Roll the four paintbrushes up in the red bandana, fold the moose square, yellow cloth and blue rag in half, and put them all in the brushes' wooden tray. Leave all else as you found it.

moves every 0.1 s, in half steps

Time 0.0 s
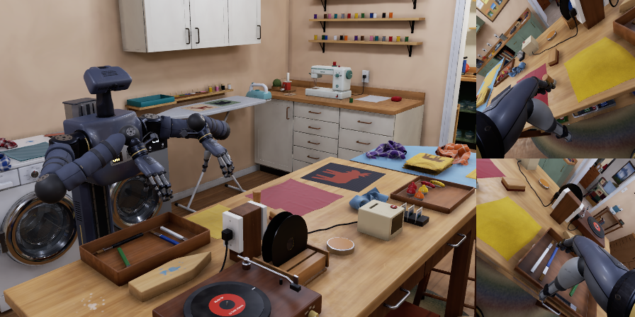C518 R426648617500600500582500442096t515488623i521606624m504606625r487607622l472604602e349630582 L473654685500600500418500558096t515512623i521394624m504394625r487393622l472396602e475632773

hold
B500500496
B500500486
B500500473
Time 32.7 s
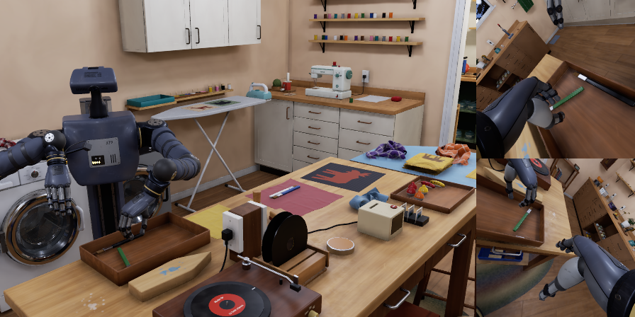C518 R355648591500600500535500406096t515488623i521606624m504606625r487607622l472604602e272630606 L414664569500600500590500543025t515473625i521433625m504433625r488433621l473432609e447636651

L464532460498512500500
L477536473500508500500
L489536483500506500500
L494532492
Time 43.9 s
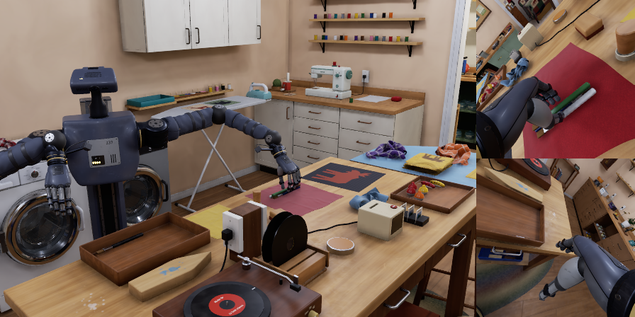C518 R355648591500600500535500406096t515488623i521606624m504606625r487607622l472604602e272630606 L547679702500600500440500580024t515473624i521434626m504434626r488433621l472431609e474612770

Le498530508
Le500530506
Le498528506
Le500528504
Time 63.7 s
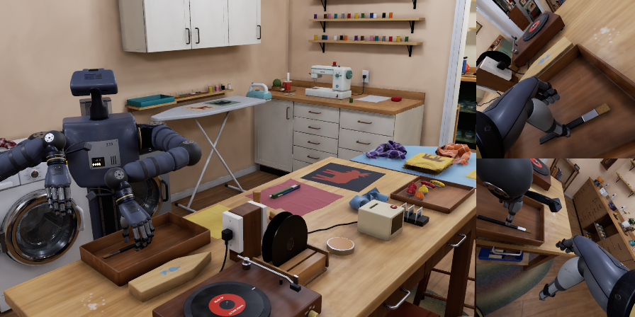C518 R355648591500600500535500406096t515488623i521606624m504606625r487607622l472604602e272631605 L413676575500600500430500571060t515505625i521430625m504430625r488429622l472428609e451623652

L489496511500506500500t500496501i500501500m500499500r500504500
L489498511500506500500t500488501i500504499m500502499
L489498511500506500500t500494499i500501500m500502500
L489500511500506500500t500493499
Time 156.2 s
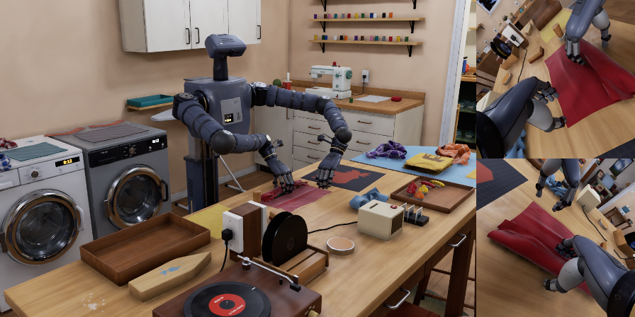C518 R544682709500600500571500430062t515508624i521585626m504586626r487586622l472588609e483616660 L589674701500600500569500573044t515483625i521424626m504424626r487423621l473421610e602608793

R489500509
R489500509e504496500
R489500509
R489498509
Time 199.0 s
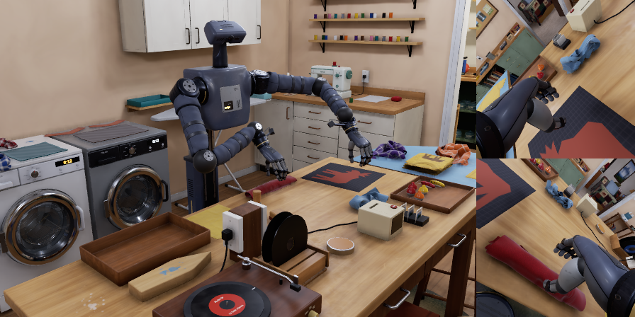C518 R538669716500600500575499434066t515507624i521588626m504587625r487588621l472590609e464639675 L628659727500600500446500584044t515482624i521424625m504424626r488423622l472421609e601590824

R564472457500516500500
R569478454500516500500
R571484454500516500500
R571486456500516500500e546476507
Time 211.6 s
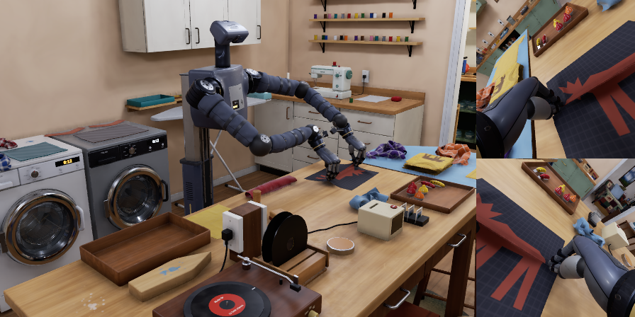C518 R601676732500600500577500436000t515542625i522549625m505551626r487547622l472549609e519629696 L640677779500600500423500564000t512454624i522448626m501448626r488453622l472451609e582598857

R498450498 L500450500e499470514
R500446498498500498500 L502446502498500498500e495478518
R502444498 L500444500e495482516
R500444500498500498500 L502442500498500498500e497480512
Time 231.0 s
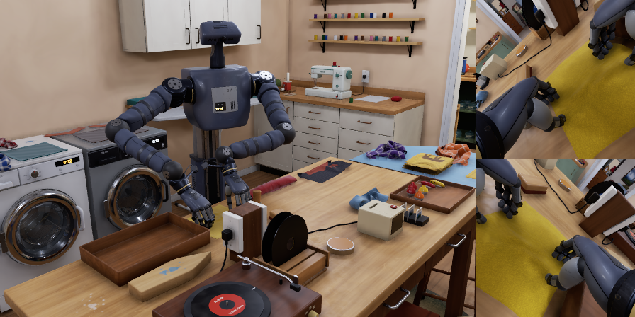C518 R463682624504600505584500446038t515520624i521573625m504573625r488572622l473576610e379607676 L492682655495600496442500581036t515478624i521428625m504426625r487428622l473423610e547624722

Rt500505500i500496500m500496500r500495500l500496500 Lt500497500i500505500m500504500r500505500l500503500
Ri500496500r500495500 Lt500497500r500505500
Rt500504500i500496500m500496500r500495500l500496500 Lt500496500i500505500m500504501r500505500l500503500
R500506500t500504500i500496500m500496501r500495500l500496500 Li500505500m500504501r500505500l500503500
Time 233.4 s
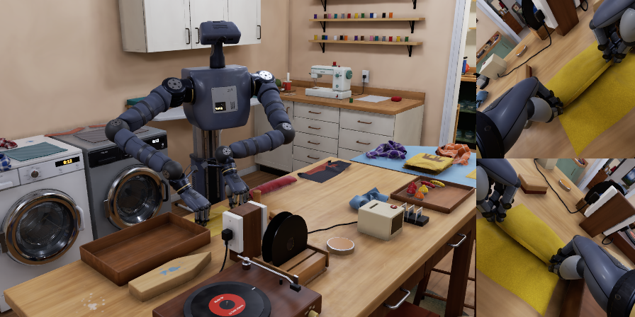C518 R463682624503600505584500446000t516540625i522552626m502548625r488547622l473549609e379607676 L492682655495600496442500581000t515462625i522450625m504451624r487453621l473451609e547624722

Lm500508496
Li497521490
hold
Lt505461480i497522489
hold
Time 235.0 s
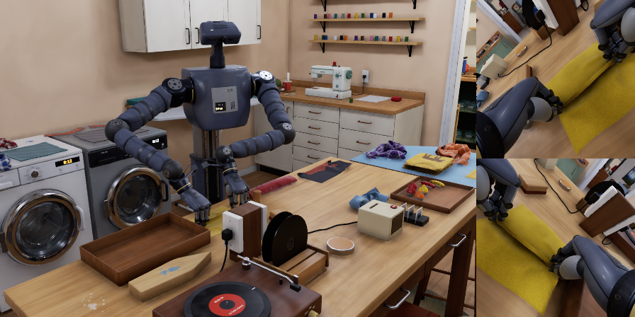C518 R463681624503600505584500446000t515540625i521552626m502548625r488547622l473549609e379607676 L492681655495600497442500581000t514460625i522448626m503453624r487453621l473451609e547624722

R500464500 L502464502
R500454502 L502456502
R500448500 L502450502
R500446498498500498500 L502446498498500498500
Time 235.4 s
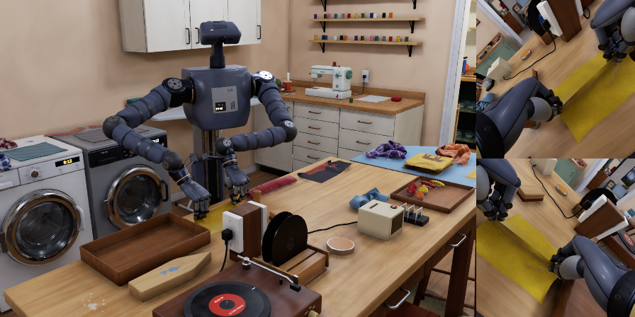C518 R463672624503600505584500446000t515540625i521552626m502548625r488547622l473549609e377603676 L492672655495600496442500581000t514460625i522448626m503453624r487453621l473451609e549621721

R502444496 L504444496498500496500e507472486
R506442492496500496500 L506444494496500496500e509468484
R513446489494500496500e496478496 L513448491496500496500
R521456481494500494500e511490489 L523456481496500494500
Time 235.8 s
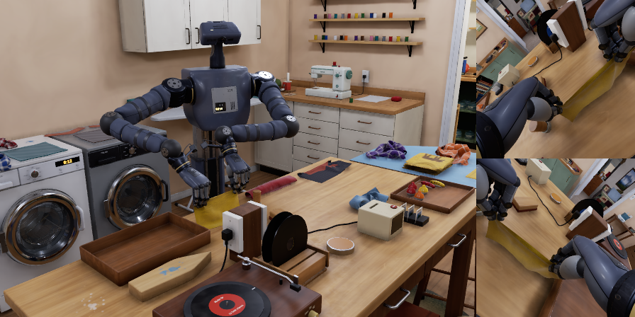C518 R465660623506600502584496446000t515540625i521552626m502548625r488547622l473549609e375599676 L494660653498600494442504581000t514460625i522448626m503453624r487453621l473451609e551615718

R532466470494500494500e519500485 L532466472494500494500
R538480464494500494500 L538480464492500494500
R540490462492500494500 L540490462492500492500
R536496464492500492500 L538496464492500492500
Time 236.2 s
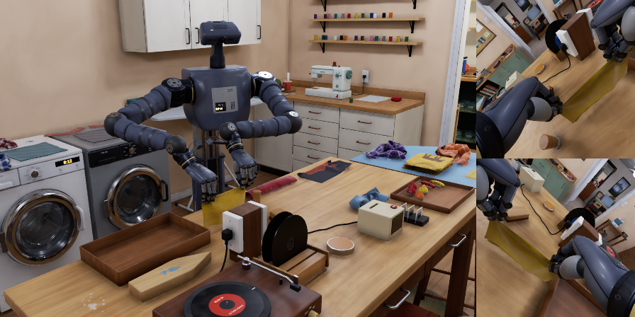C518 R472654616511599498584490447000t515540625i521552626m502548625r488547622l473549609e381600672 L501655647503599489442510581000t514460625i522448626m503453624r487453621l473451609e553611717

R534500466492500492500 L536500468492500492500
R530502472490500491500 L532502472492500492500
R527502475492500492500 L527504475492500494500
R521504477494500494500 L523504479492500494500
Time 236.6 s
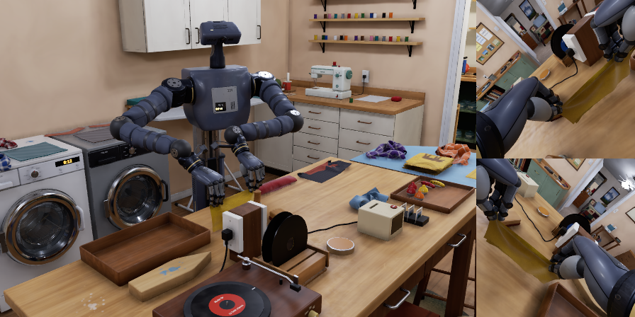C518 R480654608518598492583481448000t515540625i521552626m502548625r488547622l473549609e387603670 L509655639509598483443519580000t515460625i522448626m503453624r487453621l473451609e555610717

R517506483494500496500 L519504483494500494500
R513504487494500496500 L513504489496500496500
R509502490 L508502492
R504500496498500498500 L506502496
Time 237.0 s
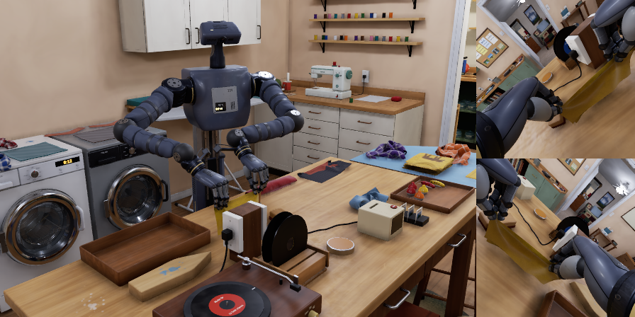C518 R483656605520597489583477449000t515540625i521552626m502548625r488547622l473549609e390605669 L512655636513597480444523579000t515460625i522448626m503453624r487453621l473451609e555610717

hold
R500500500
hold
hold
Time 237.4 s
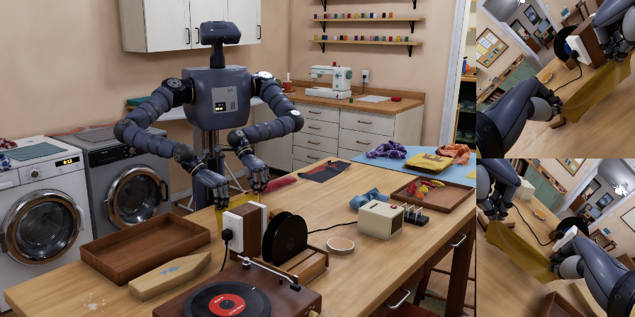C518 R484655605521597489582476449000t515540625i521552626m502548625r488547622l473549609e390605669 L513655636512597480444523579000t515460625i522448626m503453624r487453621l473451609e555610717

hold
hold
hold
hold
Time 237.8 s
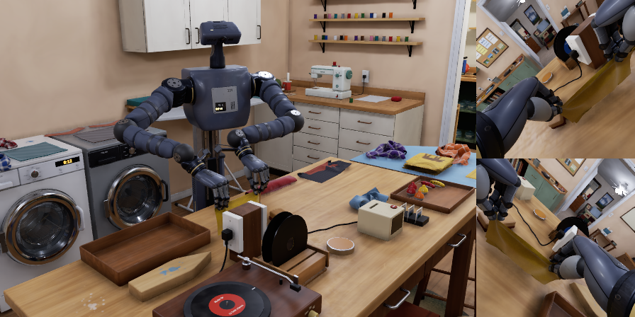C518 R484655605521597489582476449000t515540625i521552626m502548625r488547622l473549609e390605669 L513656636512597480444523579000t515460625i522448626m503453624r487453621l473451609e555610717

hold
hold
R500508500 L500506502498500498500
R498516502498500498500 L498516502496500498500e498502500
R496524506496500496500 L496524504496500496500
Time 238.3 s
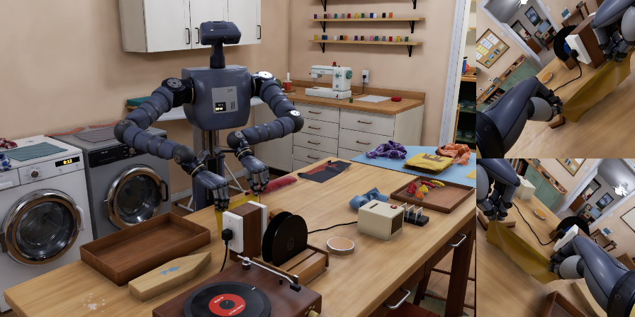C518 R484657605522597488582475449000t515540625i521552626m502548625r488547622l473549609e390606669 L513657636513597479444525579000t515460625i522448626m503453624r487453621l473451609e555610717

R492528508496500496500 L492528508
R483528517 L483528517498500498500
R475524525 L475524525
R468520530 L470520530
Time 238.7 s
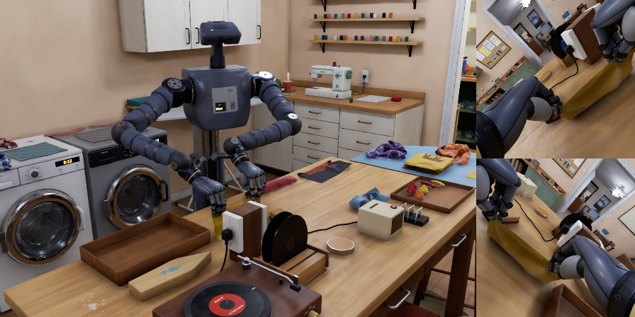C518 R480663608523596486582473449000t515540625i521552626m502548625r488547622l473549609e386608672 L509663639515596477444527578000t515460625i522448626m503453624r487453621l473451609e552614718

R466518532 L468516532
R468518530 L468518532e483534513
R470518530502500502500 L468520530502500502500
R470520530504500504500 L470522530504500504500
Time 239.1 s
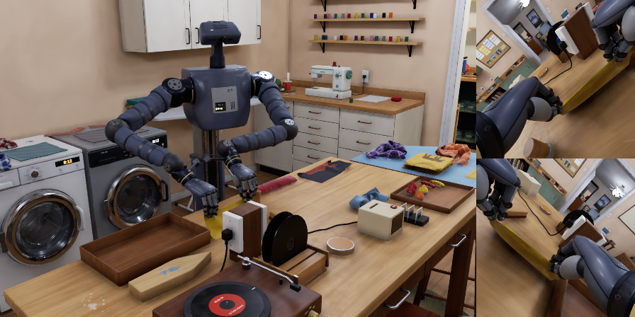C518 R474667614523596487582473449000t515540625i521552626m502548625r488547622l473549609e378607676 L503667645515596478444527579000t515460625i522448626m503453624r487453621l473451609e549620720

R470522528504500504500 L472522531504500504500
R470524528506500504500 L472524529506500504500
R471524526506500506500 L471526526506500506500
R473526527506500506500 L473526527506500506500
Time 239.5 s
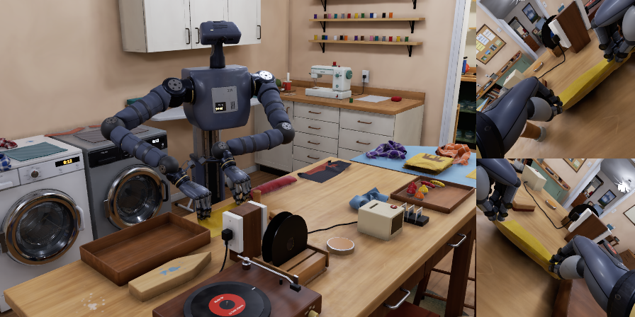C518 R466673622519598490583479448000t515540625i521552626m502548625r488547622l473549609e374605680 L495673652511598481443522579000t515460625i522448626m503453624r487453621l473451609e546624722

R475528525506500506500 L475526527508500506500
R477526523506500506500 L479524523506500506500
R479520521506500504500 L481522521504500504500
R483516517 L483518517504502502500
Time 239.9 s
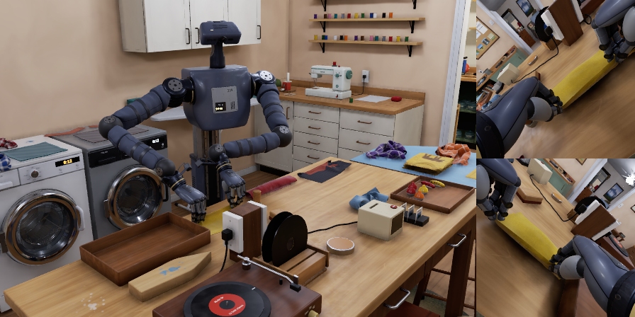C518 R461678627515599494583484447000t515540625i521552626m502548625r488547622l473549609e371605682 L490678657507599485442516580000t515460625i522448626m503453624r487453621l473451609e543628724

R485516513502500502500 L485514515
R489512511 L489510511502500502500e491516512
R492506508502500502500 L492508508e491520514
R496504504
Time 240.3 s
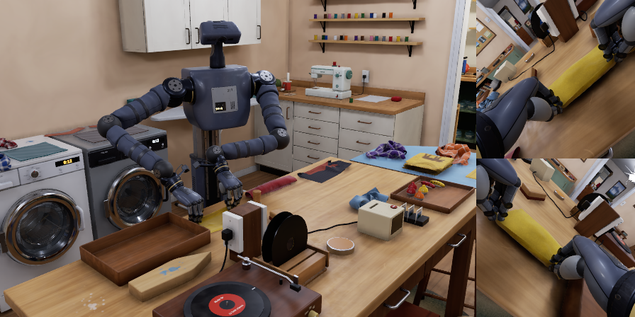C518 R458681629514599496584486447000t515540625i521552626m502548625r488547622l473549609e370604683 L487681660505599487442514581000t515460625i522448626m503453624r487453621l473451609e541631726

L500502502
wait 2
Rt504537481 Lt505463481i497523489m502506496l499499500
Rt503525488i499487494m502499498r499508501l498506502 Lt503475488i498513494m501499498r499493501l498493501
Rt500499497i500507499m502514501r498518501l498517502 Lt501501498i499493499m500485501r500486501l498484502
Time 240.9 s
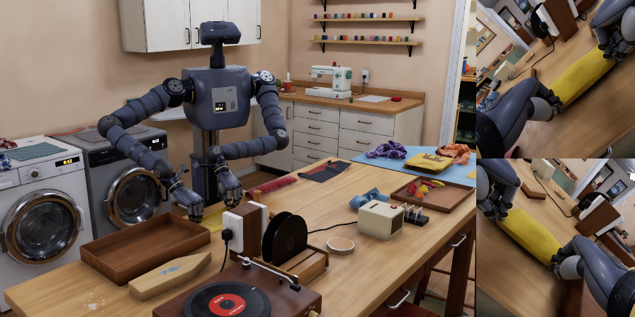C518 R458681629513599496584487447000t516541625i522552626m502549625r487549622l472550609e370604683 L487681660505599487442514581000t515460625i522447626m503451624r487451621l472449609e541632726

Rt499480500i499518500m501523501r500524500l500524500 Lt500520500i499482500m500476502r499478501l500478501
Rt499476500i499521499m501518500r501517500l501520499 Lt501524500i500479499m501480501r500484500l502480499
Ri499517500m501513500r502508499 Lm501487500r501491499
Rt500493500i500507500r501505499l501505499 Lt500507500i500494499r501493499l501494499
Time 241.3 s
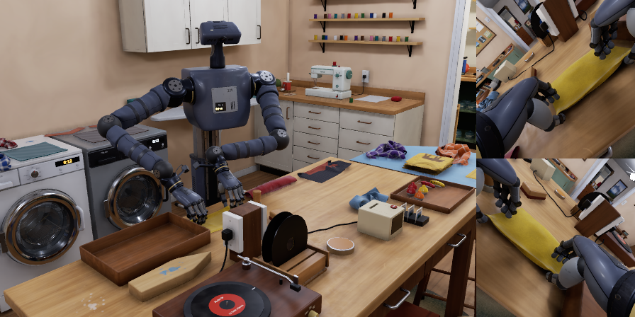C518 R458681629513599496584487447037t515521624i521573625m504571625r488571622l472575610e370604683 L487681660505599487443514581038t515480624i521426625m504428625r487431622l473425610e541632726

Ri500501500m500503500 Li500499500
Lr500496500
hold
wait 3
R500498500 L500498500
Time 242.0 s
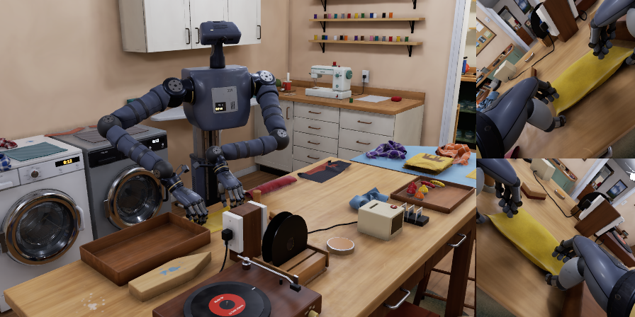C518 R458681629513599496584487447040t515519625i521574625m504574625r488575622l473577609e370604683 L487681660505599487443514581041t515481625i521425625m504425625r487425621l473423609e541632726

hold
R500496500 L500496502
R500492502 L500492502
R500482502e496486498 L502484500
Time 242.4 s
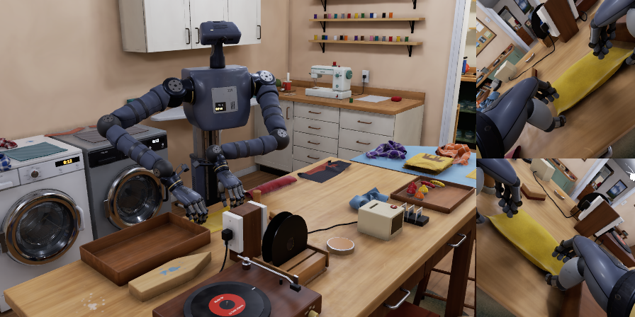C518 R458680629513599496584487447040t515519625i521574625m504574625r488575622l473577609e370604683 L487680660505599487442514581041t515481625i521425625m504425625r487425621l473423609e541631726

R500472500 L500474500
R502456500 L500458500
R502444500 L502442500
R504440500502502502500 L518432501502502502500
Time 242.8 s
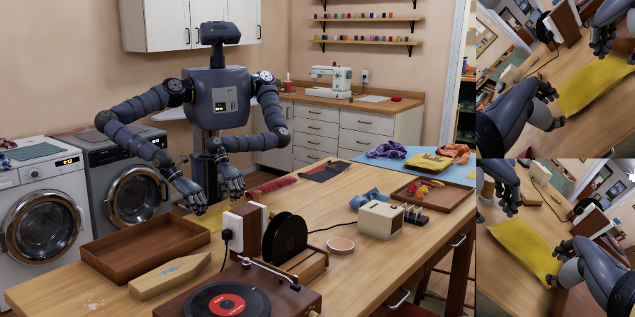C518 R458669629513599496584487447040t515519625i521574625m504574625r488575622l473577609e368599683 L487669660505599487443514581041t515481625i521425625m504425625r487425621l473423609e542629724

R510442503502504504500 L538430504506506504500e553456485
R518452505504506506500 L560438505508510504500e577444488
R524460505506508508500 L578452506508512504500e588458509
R532470510506508508500 L588472509508512504500e589476527
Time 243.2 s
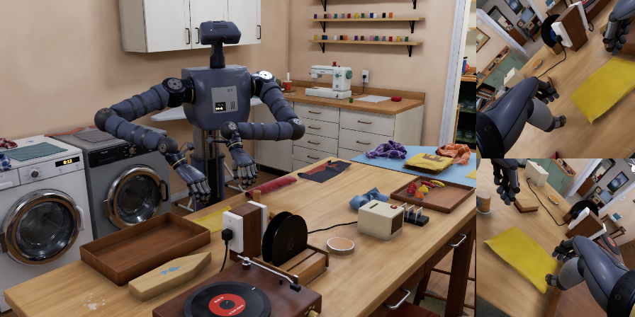C518 R462659630508600498581493442040t515519625i521574625m504574625r488575622l473577609e368597682 L501657662501600492449507586041t515481625i521425625m504425625r487425621l473423609e557620723

R537476516504508506500 L592486509508512502500
R543482522502508506500 L592494511506512500500
R547484525502508506500 L592496511506510500500
R551486527502508506500 L592498511506510500500
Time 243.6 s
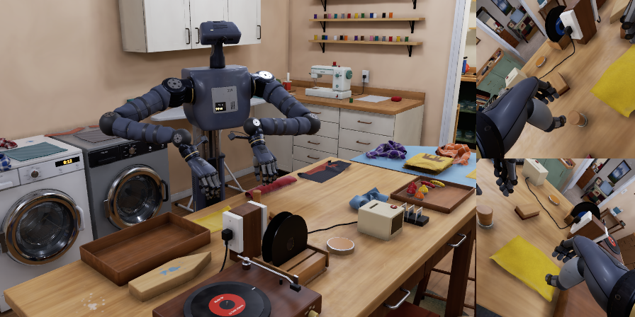C518 R471655635503600500578497437040t515519625i521574625m504574625r488575622l473577609e374600678 L522656664499600497456503590041t515481625i521425625m504425625r487425621l473423609e576617733

R553488527500508504500 L592498509504510500500
R554492529500506504500 L594498509504508500500
R553494529500506504500 L594498511504508498500
R553496529500508502500 L592500509502510498500
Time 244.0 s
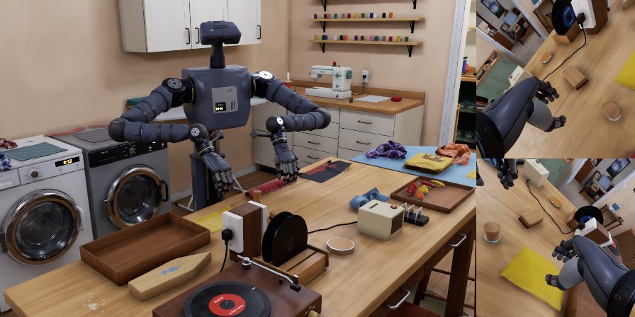C518 R483654642500600500574500433040t515519625i521574625m504574625r488575622l473577609e383605672 L542655667500600500463500593041t515481625i521425625m504425625r487425621l473423609e589613746

R553496527500508500500e549516477 L592500509500510500500
R553496527500508500500 L594502509500508500500
R551498525500510500500 L594502507500508500500
R551500525500510500500 L592504507500508500500
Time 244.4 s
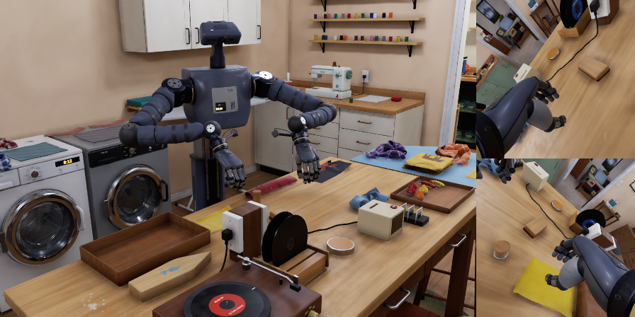C518 R494653648500600500569500427040t515519625i521574625m504574625r488575622l473577609e395609668 L563656669500600500469500595041t515481625i521425625m504425625r487425621l473423609e598609760

R553498525500508500500 L592506507500508500500e525478547
R553498525500508500500 L590508505500508500500e522476541
R549500525500510500500 L586508505500508500500
R545500522500508500500 L576508504500508500500
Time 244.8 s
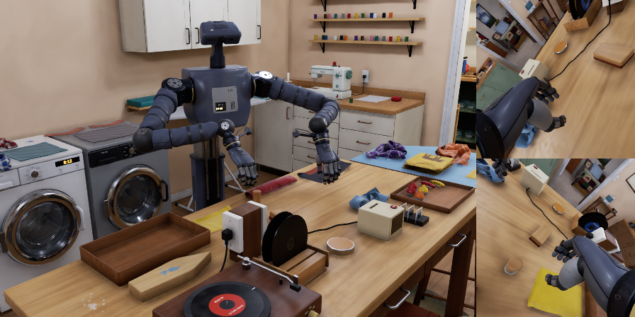C518 R506653653500600500564500423040t515519625i521574625m504574625r488575622l473577609e408614665 L583658670500600500476500597041t515481625i521425625m504425625r487425621l473423609e603605769

R539500518500506500500 L566506504500506500500
R533500514500506500500 L556506503500504500500
R527500514500506500500 L546504501500504500500
R520500509 L534504500
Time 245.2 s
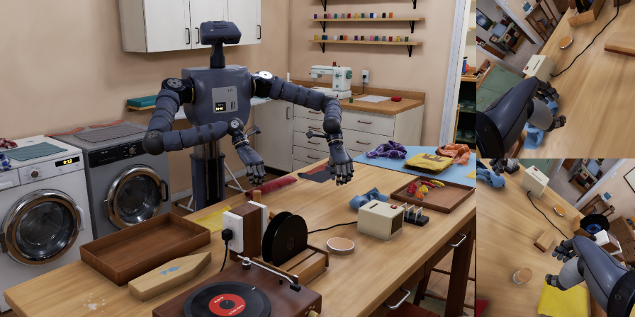C518 R513653656500600500560500420040t515519625i521574625m504574625r488575622l473577609e417616665 L595659670500600500479500598041t515481625i521425625m504425625r487425621l473423609e604603773

R514500507500502500500 L524502501498502498500
L512502501
R502498502 L502500500500500500500
hold
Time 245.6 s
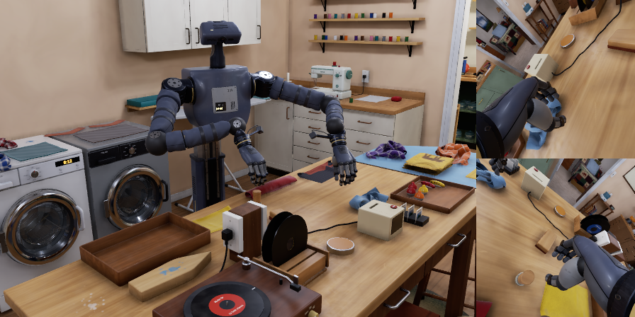C518 R514653657500600500560500420040t515519625i521574625m504574625r488575622l473577609e420617665 L597659671500600500480500598041t515481625i521425625m504425625r487425621l473423609e605603774

hold
B500500501
B500500510
B500500525
R502500502 L502500502 B500500542
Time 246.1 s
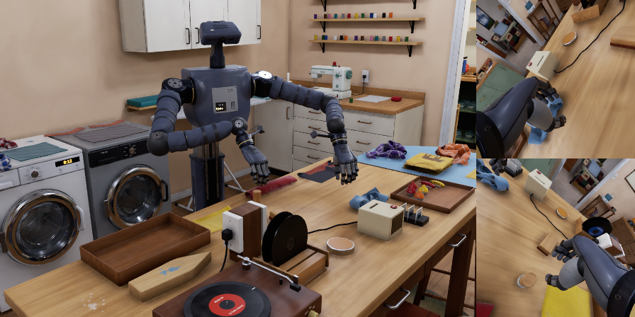C518 R518653658500600500562500422040t515519625i521574625m504574625r488575622l473577609e423617663 L600659675500600500476500597041t515481625i521425625m504425625r487425621l473423609e605603778

L506500504 B500500555
B500500563
R502500502 L502500504 B500500564
B500500560
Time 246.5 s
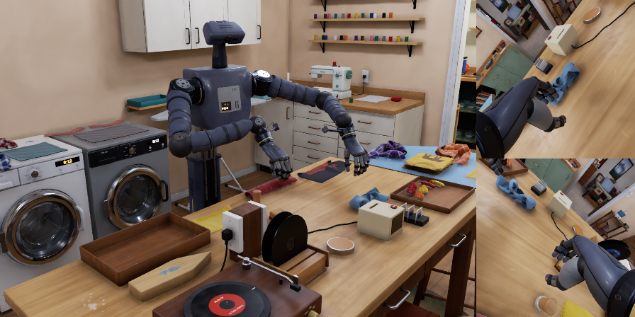C518 R540653670500600500576500435040t515519625i521574625m504574625r488575622l473577609e446617657 L618659701500600500459500591041t515481625i521425625m504425625r487425621l473423609e603603804

B500500550
B500500536
B500500519
L498500496
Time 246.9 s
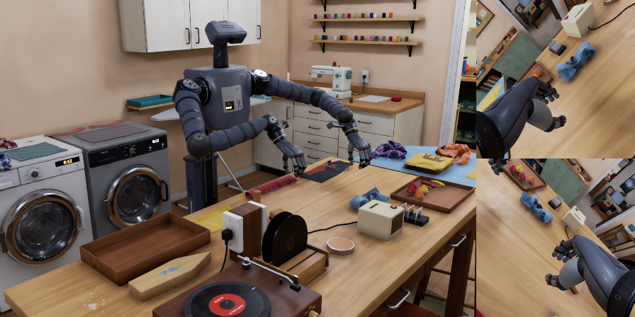C518 R552653679500600500583500444040t515519625i521574625m504574625r488575622l473577609e460617655 L626659720500600500449500586041t515481625i521425625m504425625r487425621l473423609e599603819

R496500496 L496498494
hold
hold
hold
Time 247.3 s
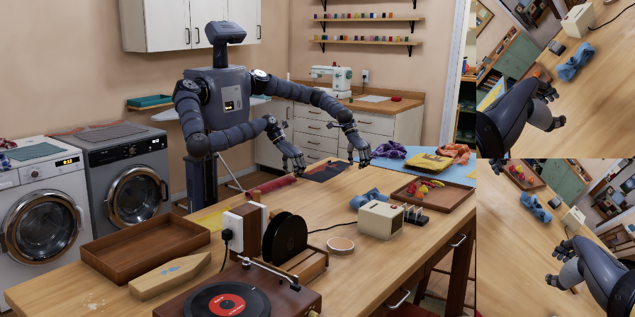C518 R552653678500600500583500444040t515519625i521574625m504574625r488575622l473577609e460617655 L625659718500600500449500586041t515481625i521425625m504425625r487425621l473423609e599603819

hold
R508500496500496500500
R516502493500492500500
R525502489500486500500
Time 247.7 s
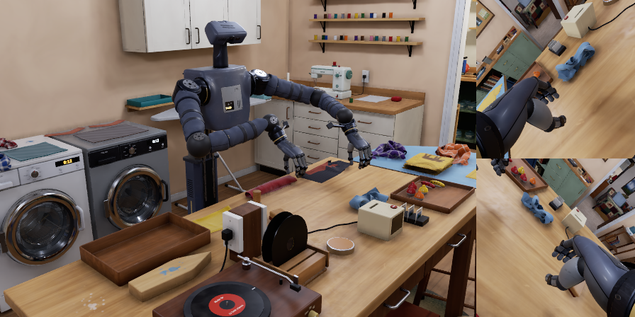C518 R553653678500600500584500446040t515519625i521574625m504574625r488575622l473577609e461617655 L625659719500600500449500586041t515481625i521425625m504425625r487425621l473423609e599603818

R535502488500482500500
R545502486500478500500
R549504485500474500500
R553506481500472498500
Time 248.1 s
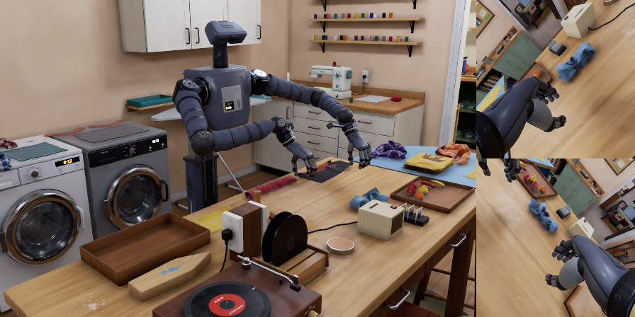C518 R563654675499600500592501461040t515519625i521574625m504574625r488575622l473577609e465615655 L625659719500600500449500586041t515481625i521425625m504425625r487425621l473423609e599603819

R555506479500470498500
R555504479500470500500
R555504481500470500500
R555504483500472498500
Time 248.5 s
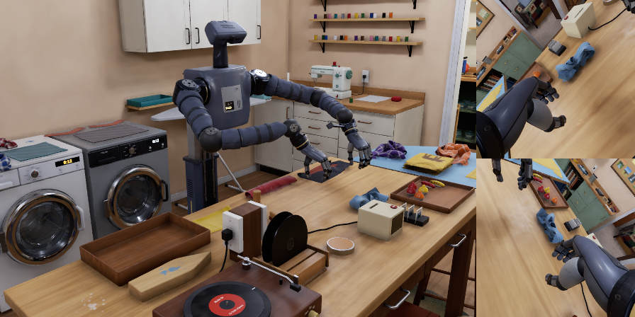C518 R575655670499600501599501484040t515519625i521574625m504574625r488575622l473577609e473612657 L625659719500600500449500586041t515481625i521425625m504425625r487425621l473423609e599603819

R551504483498474498500
R543504484498476498500
R537504486500480498500
R533502488500482500500
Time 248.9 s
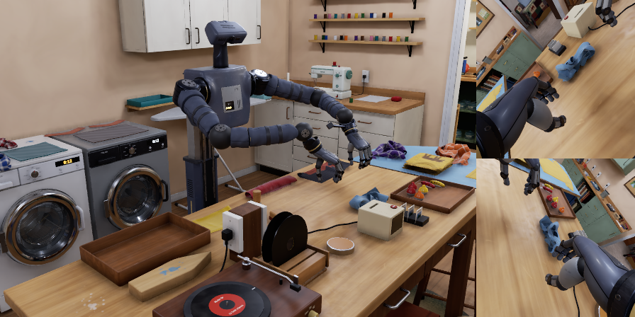C518 R585656667500600500600500500040t515519625i521574625m504574625r488575622l473577609e482610661 L625659719500600500449500586041t515481625i521425625m504425625r487425621l473423609e599603819

R527502491498486500500
R520502493500490498500e522486507
R514500495500492500500e516490507
R506500496
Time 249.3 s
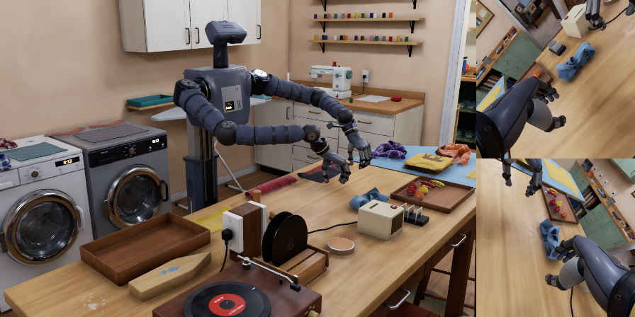C518 R591657665500600500599500511040t515519625i521574625m504574625r488575622l473577609e488608663 L625659719500600500449500586041t515481625i521425625m504425625r487425621l473423609e599603819

hold
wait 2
R498500500
R498500498 B500500501
R498500498 L500500502 B500500503
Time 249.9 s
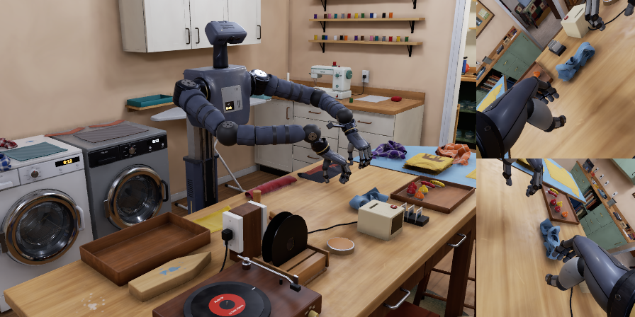C518 R591657665500600500599500511040t515519625i521574625m504574625r488575622l473577609e488608664 L625659719500600500449500586041t515481625i521425625m504425625r487425621l473423609e599603819

R496500498 L502500506 B500500504
R496500496 L504500508500498500500 B500500505
R494500494500502500500 L502500506 B500500506
R490500491 L502500506 B500500508
